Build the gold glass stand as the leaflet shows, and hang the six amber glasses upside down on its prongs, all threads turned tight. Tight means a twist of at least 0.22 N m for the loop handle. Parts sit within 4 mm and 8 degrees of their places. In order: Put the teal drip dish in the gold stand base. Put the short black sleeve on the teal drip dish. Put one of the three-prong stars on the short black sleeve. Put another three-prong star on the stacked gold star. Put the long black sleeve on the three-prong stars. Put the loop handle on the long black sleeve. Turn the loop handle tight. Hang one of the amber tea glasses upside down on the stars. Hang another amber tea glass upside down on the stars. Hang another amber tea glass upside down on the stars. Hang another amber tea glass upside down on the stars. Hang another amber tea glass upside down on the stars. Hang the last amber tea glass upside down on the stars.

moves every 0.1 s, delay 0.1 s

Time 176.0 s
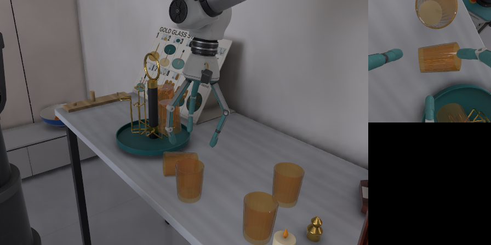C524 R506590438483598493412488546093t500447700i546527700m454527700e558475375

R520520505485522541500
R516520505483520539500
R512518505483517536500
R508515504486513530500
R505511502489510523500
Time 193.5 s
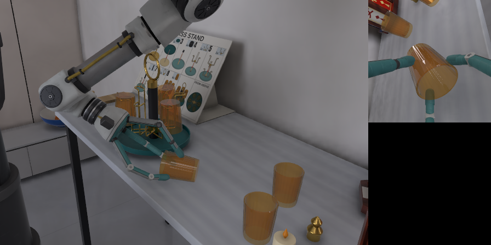C524 R494601424583553482448585511057t500468698i530518699m466520699e504504426

R499505499500499499500
R499513498500499497500
R499517497
R499517498
R499511499
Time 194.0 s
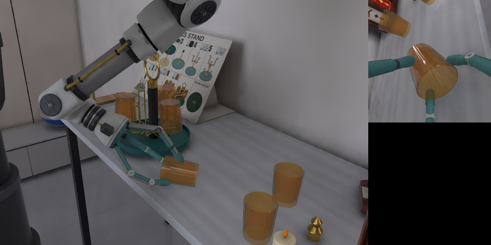C524 R494605423584551482450586511057t500469698i530519699m466520699e502507426

hold
Rt500508498i476494494m525491494
hold
hold
Rt500504499i487496497m514495497
Rt500501500i499499500m502499500
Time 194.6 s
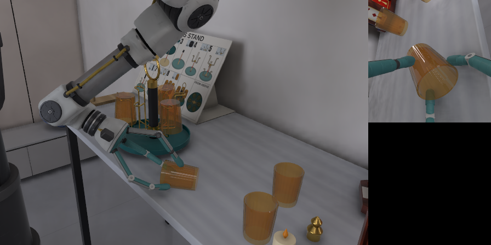C524 R494607424584551482450586511059t500468698i530519699m465521699e500509425

Rt500499500i501500500m499500500
Rt500498500i501501500m499501500
Rt500498500i501501500m499501500
Rt500498500i502502500m499501500
Rt500490501i507504500m494503500
Rt500485501i512506500m489506500
Rt500485501i512505500m489506500
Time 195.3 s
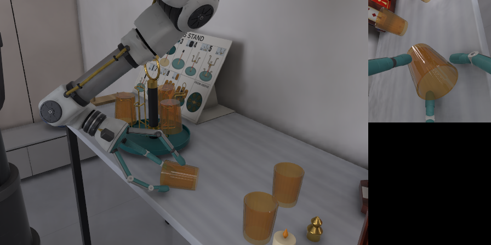C524 R494607423584551482450586511074t500459699i536523699m460524700e500509425

Rt500491500m495503500
Rt500496500m500499500
Rm501499500
Rm501499500
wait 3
R499495499
R498488499
